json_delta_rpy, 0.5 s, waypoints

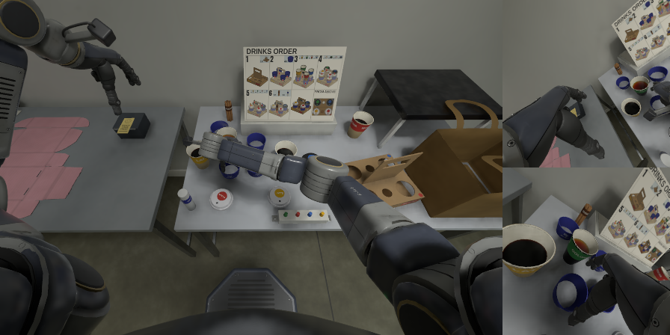R 568 93 101, 0 0 -100, 97 -26 0, 96, tips 15 -12 123, 23 106 124, 6 106 125, -10 40 66, -22 39 60. L 526 314 422, 0 0 -100, -100 0 0, 96, tips 15 12 123, 23 -106 124, 6 -106 125, -10 -40 66, -21 -39 60. Base. Head 0 56. Camera 105 1 722, 56 0 -83, 0 -100 0

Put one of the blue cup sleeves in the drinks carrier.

{"right": {"position": {"x": -2.0, "y": 1.9, "z": -58.8}, "rotation": {"roll": 0.4, "pitch": 0.2, "yaw": 0.1}, "thumb": {"thumb_x": -0.2, "thumb_y": 0.3, "thumb_z": 0.1}, "index": {"index_x": -0.2, "index_y": 0.1, "index_z": 0.0}, "ring": {"ring_x": 0.2, "ring_y": 0.8, "ring_z": 0.5}, "little": {"little_x": 0.2, "little_y": 0.0, "little_z": 0.0}}, "left": {"position": {"x": 0.1, "y": 1.0, "z": -0.3}, "thumb": {"thumb_x": -0.1, "thumb_y": -0.3, "thumb_z": 0.1}, "index": {"index_x": -0.2, "index_y": -0.1, "index_z": -0.1}, "middle": {"middle_x": 0.1, "middle_y": 0.0, "middle_z": 0.0}, "ring": {"ring_x": -0.1, "ring_y": 0.5, "ring_z": 0.5}, "little": {"little_x": 0.4, "little_y": 0.0, "little_z": -0.2}}, "base": {"forward": 0.1, "left": 0.2, "turn_left": 0.0}}
